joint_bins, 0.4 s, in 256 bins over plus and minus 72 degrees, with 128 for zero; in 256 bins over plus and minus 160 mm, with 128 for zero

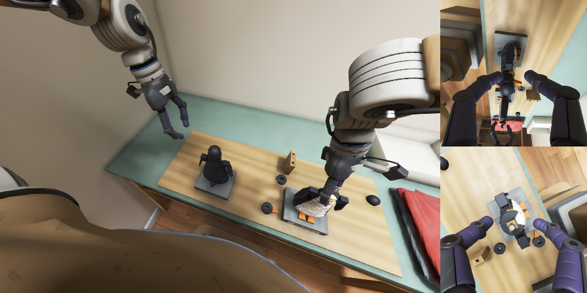R joints 128 2 -128 105 -67 37 29, 329 -202 979, -15 -32 -94, -87 49 -2, 57, tips 0 -38 146, 0 36 146. L joints 143 44 -124 124 -57 33 3, 333 228 1060, 3 -25 -97, 99 17 -1, 29, tips 0 23 146, 0 -23 146. Torso joints 495. Base. Head 20 52. Camera 92 27 1357, 58 21 -79, 34 -94 0

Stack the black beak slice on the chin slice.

129 119 129 115 126 136 124 117 128 128 128 128 128 128 128 128 128 128 128 128 128 60 128 128 128 128 128 128 128 128 128 128 128 128
